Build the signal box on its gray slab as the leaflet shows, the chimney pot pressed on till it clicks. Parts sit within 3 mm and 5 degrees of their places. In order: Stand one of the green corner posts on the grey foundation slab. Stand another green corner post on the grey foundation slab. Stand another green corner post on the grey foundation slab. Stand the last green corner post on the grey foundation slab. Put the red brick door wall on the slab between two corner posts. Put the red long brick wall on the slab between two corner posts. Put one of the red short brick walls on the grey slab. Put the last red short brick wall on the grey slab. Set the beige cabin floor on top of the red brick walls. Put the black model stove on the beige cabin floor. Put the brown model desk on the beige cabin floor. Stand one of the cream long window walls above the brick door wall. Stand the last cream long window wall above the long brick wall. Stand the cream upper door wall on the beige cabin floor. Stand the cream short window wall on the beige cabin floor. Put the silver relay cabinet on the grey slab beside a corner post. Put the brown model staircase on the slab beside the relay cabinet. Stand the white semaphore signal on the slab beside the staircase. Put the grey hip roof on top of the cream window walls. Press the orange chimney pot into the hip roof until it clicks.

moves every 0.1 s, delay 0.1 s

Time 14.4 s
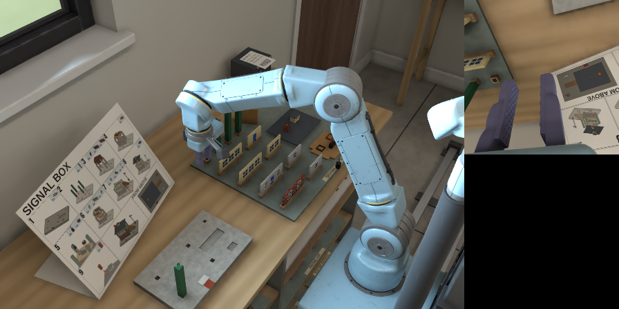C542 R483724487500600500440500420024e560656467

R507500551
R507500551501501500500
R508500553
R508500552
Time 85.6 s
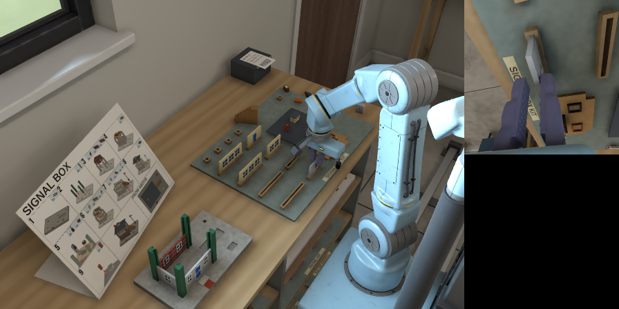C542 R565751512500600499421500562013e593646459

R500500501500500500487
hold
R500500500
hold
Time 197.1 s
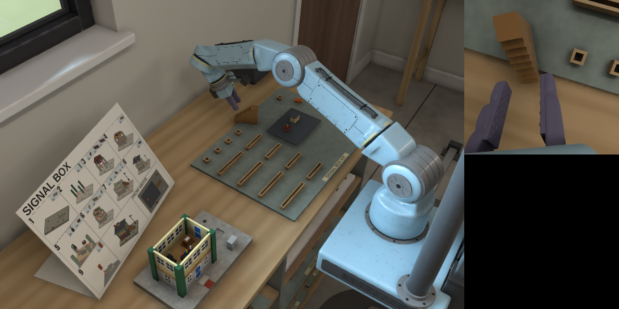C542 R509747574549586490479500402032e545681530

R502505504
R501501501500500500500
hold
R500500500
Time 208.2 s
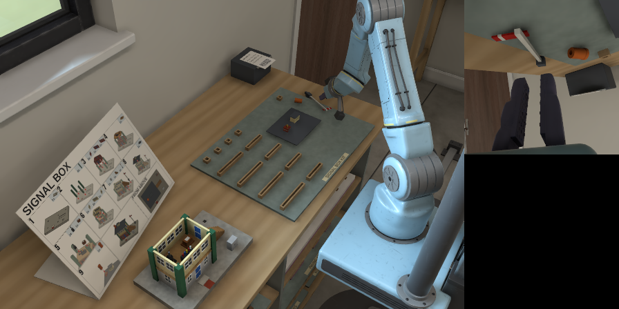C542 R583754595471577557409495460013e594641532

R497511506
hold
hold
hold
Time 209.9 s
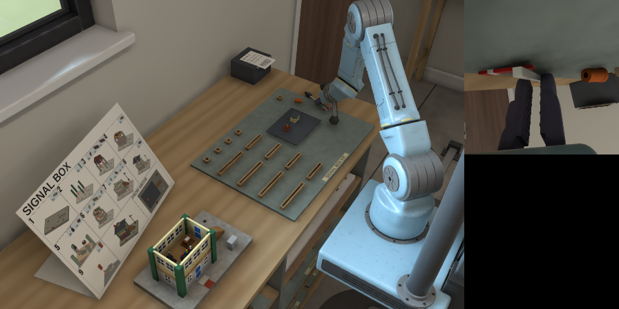C542 R581761601470576557409495459005e592649538

hold
hold
hold
hold
R500490500
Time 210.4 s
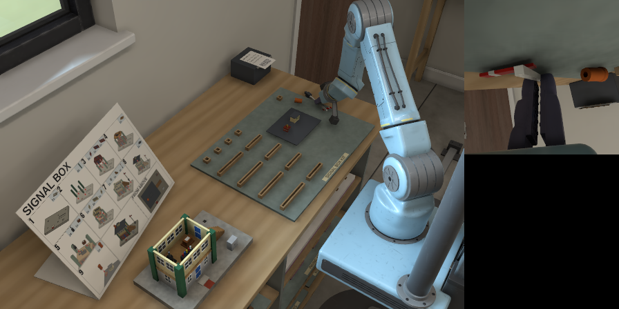C542 R581761601470576557409495459004e592649538

R499478499
R496465494498499499500
R492459488497498498500
R487462482495498497500
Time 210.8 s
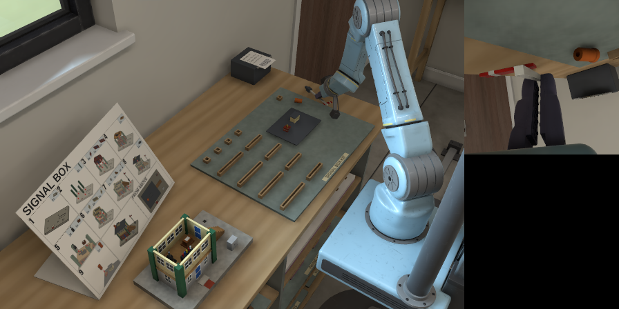C542 R580752600470577556409495459004e595642533

R483471477493497497500
R482479476493497496500
R484485477494497496500
R484491478494497497500
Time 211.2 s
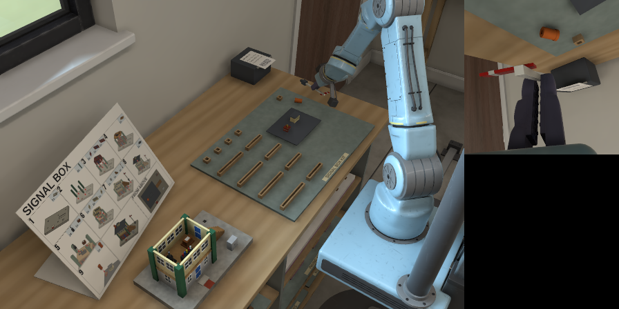C542 R573739591472583548410495456004e603631521

R485493480494497497500
R482494475493497496500
R475496465491496495500
R469498457489494493500
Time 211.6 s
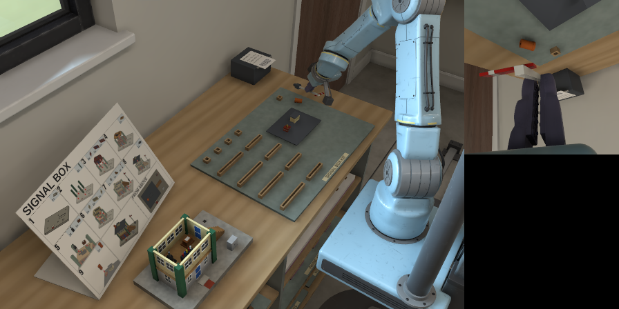C542 R565735579476589538412496452004e613628519

R467499454488494492500
R468500455488494492500
R468501455488494492500e485504504
R468500455488495492500e482506505
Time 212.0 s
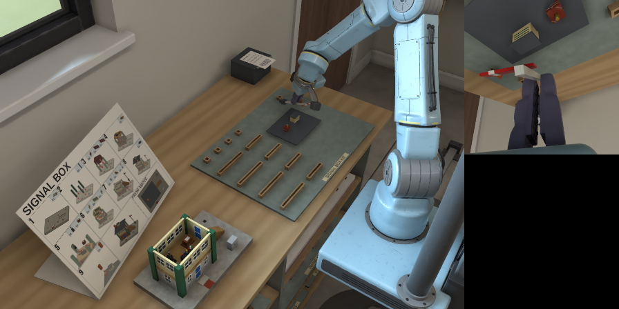C542 R552735562483596522416497446004e609628519

R468500455489495492500e478506505
R467500454489494491500e474508506
R468500456489495491500
R469500456489495491500
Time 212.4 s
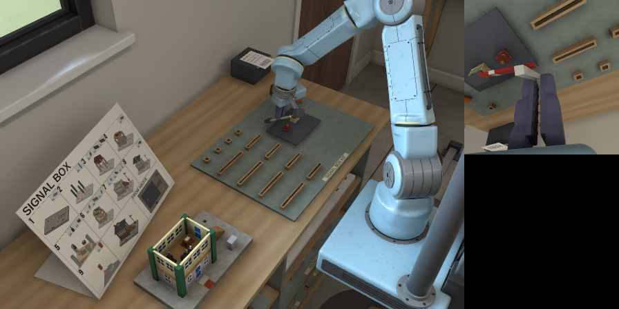C542 R538734542494600504420498440004e600631521

R469499455489495491500
R469499455489495490500e465515505
R469499456490495490500e463518505
R469499456490494491500e462519502
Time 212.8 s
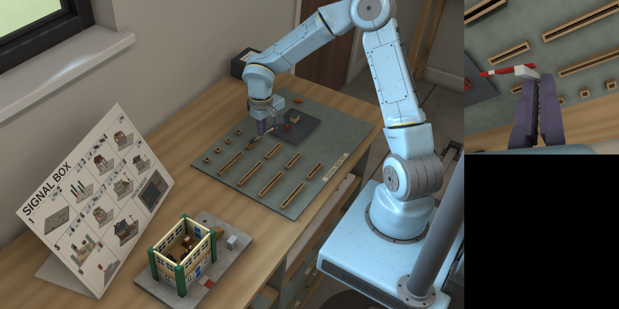C542 R524734523509599488425499434004e586636523

R469499455490494490500e459520499
R469499455490495489500e457522496
R469499456491495489500e457524494
R469499456491495490500
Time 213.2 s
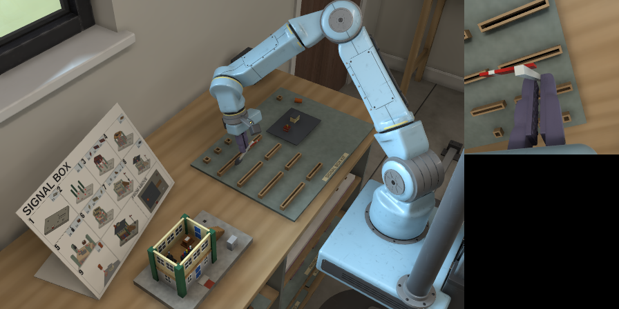C542 R509733501527593474431500428004e563647522

R470498456491496490500
R471498457491496489500
R470498456491495489500
R470500458492495489500e458534477
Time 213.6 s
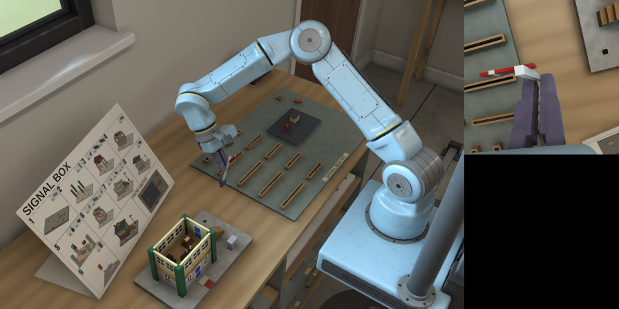C542 R495732482544582464436501423004e544659514

R472505460493495490500e459538475
R477511467494496491500
R486516480496498495500
R495515492498500498500
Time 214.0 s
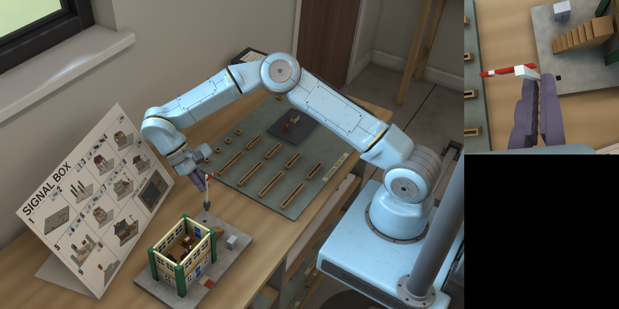C542 R484735467557571460442501419004e529673504

R499509499
hold
hold
hold
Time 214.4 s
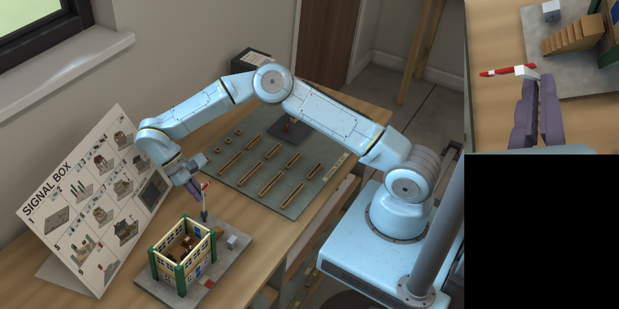C542 R483738466558571459441501419004e528675504

hold
R500502500
R500505500
R500506500
R500505500
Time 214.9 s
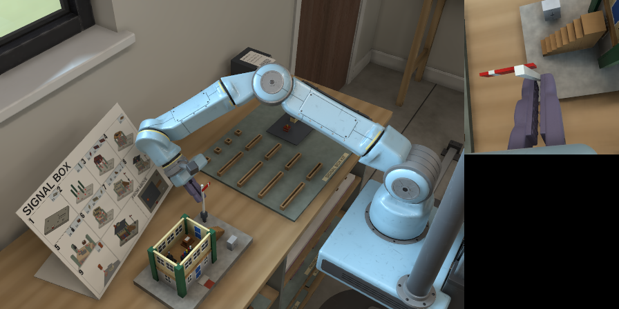C542 R483740466558571459441501419004e528676505

R500505500
R500505500
R500505500
R500506500
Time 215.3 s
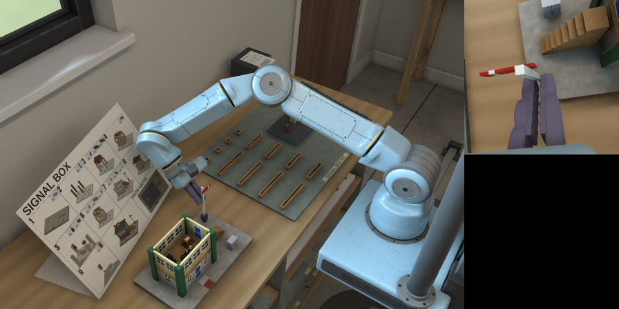C542 R483742466558571459441501419004e528677505

R500505500499501500500
R500504500
R500502500500500500500
hold
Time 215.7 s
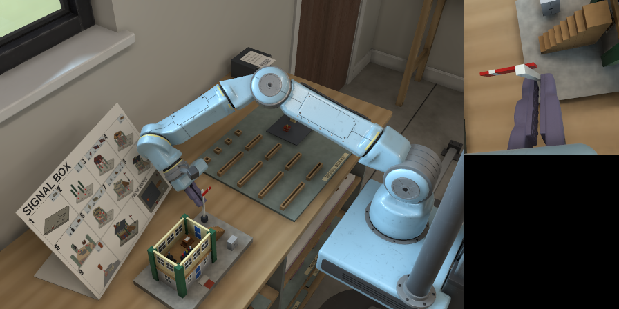C542 R483744466558570458441501419004e527678505

hold
R500500500500500500510
R500500500500500500507
hold
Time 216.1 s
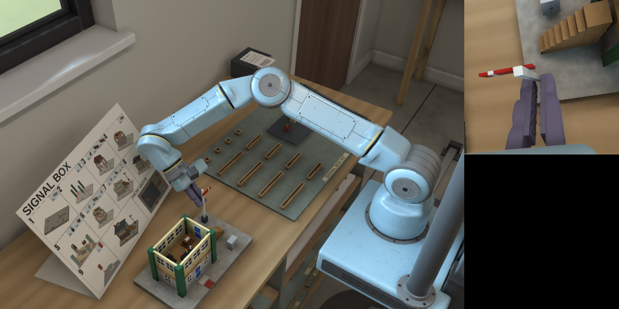C542 R483744466558570458441501419013e527678505

hold
hold
hold
R499499499
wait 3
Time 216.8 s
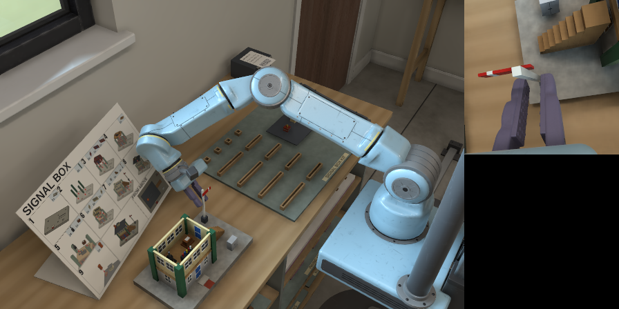C542 R483743465558570458441501419013e527678505

R496493504
R493487510500502501517
R503488521502508503500
R517493533505514505500e531475535
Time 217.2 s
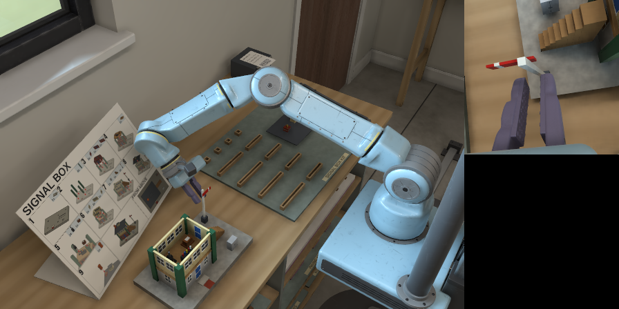C542 R481740468556571457439500421020e530675507

R525497541506517506500
R527500541506518507500
R528500540507519506500
R529500542508519505500
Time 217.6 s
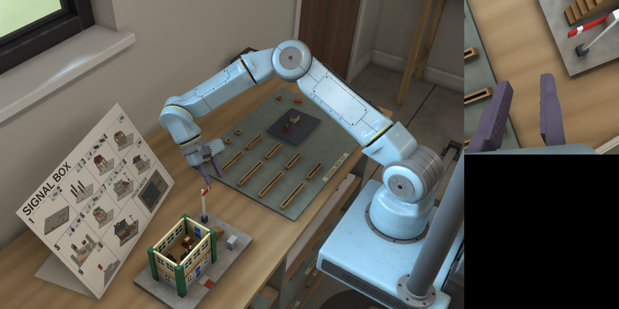C542 R491739483539579453423501437030e544665520

R529501543508519505500e545474520
R528501542508519504500e543476515
R529500543509519503500e541476510
R529500542509518503500e538478506
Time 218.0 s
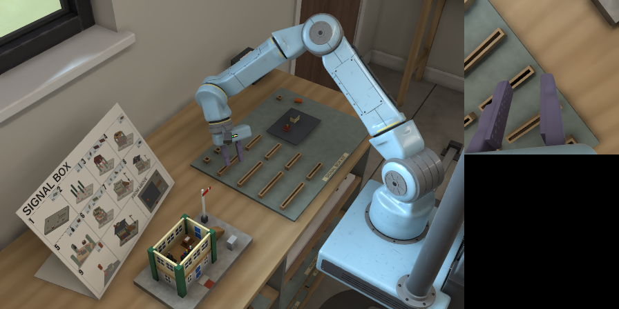C542 R505740504517587455406501465030e568651529

R530500543509519502500e537479503
R530500543509519502500e533481499
R529501543510518501500e529483497
R529501543510518500500e526485496
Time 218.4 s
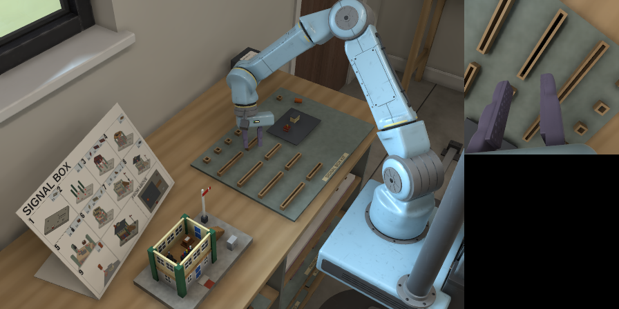C542 R519740522503594465400500494030e583642529

R530500543509519499500
R531500544509519499500
R531501544509519498500
R530501543509518497500
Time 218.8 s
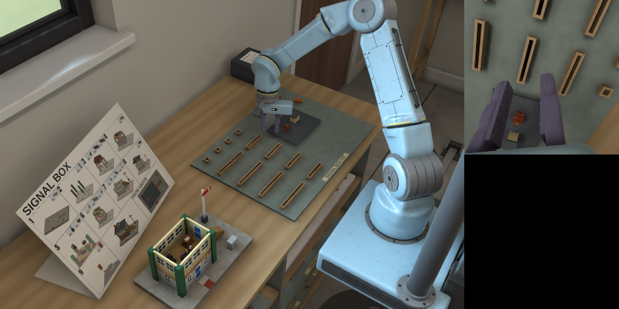C542 R531740539496597477402501519030e590638527

R531500543509518497500e511494498
R531500543509519496500e510496499
R531501542508518496500e506499500
R528502538508516496500e503501501
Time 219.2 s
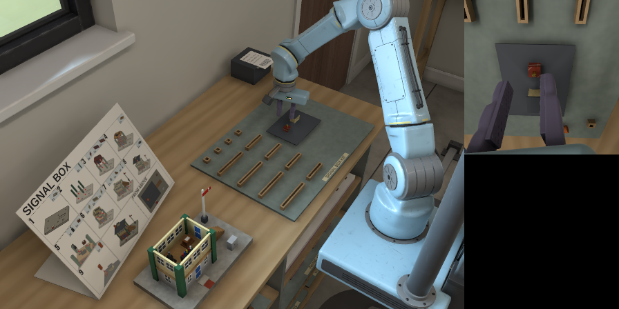C542 R546740560497600493413501549030e596636526

R520507526505512496500
R511511514503507498500
R503509506
hold
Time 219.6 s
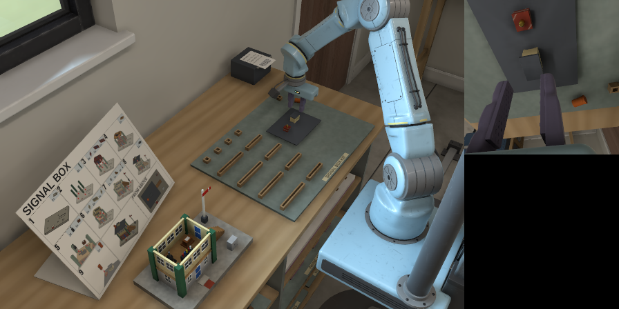C542 R554743569500600499421501561030e595637527

hold
R500500500
hold
R500505500
R500513500
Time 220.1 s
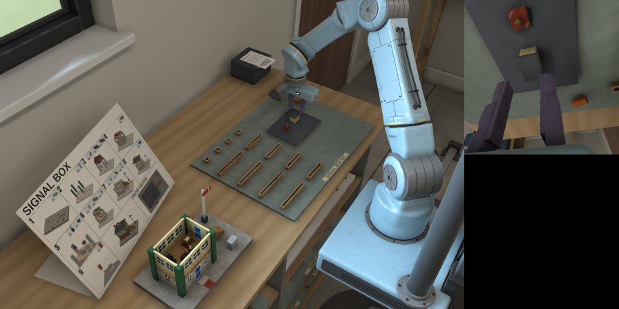C542 R554744570500600500421500562030e595638528

R500519500
R500521499
R500516499
R501508499
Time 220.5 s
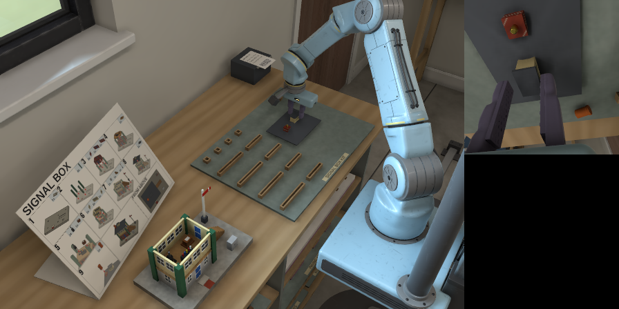C542 R554752569500600500421500561030e593641531

R502501499
hold
hold
R500500500500500499483
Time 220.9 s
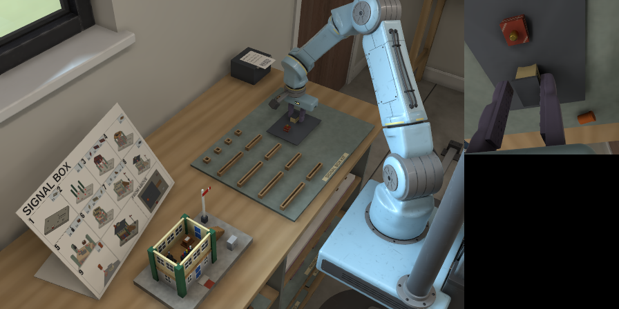C542 R554753569500600500421500561030e593641531

hold
R500500500500500500500
hold
hold
